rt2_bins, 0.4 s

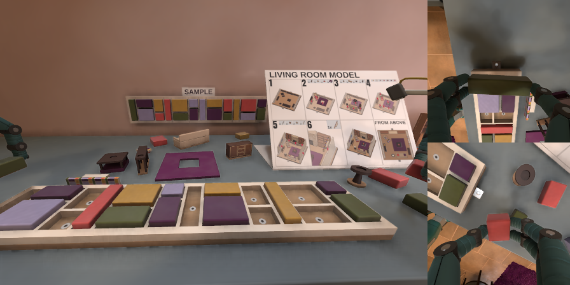R 367 -405 106, 1 -1 -100, 47 -88 1, 30, tips 0 -24 145, 12 24 147, -12 23 146. L 477 344 103, 1 -1 -100, 99 -17 1, 95, tips 0 58 146, 12 -54 147, -12 -54 147. Base. Camera 197 -13 227, 93 -14 -33, -15 -99 0

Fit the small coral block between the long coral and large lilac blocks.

0 128 128 128 128 128 128 224 128 127 129 128 128 128 128 127 128 128 128 128 128 128 128 93 128 128 128 128 128 128 128 128 128 122 145 128
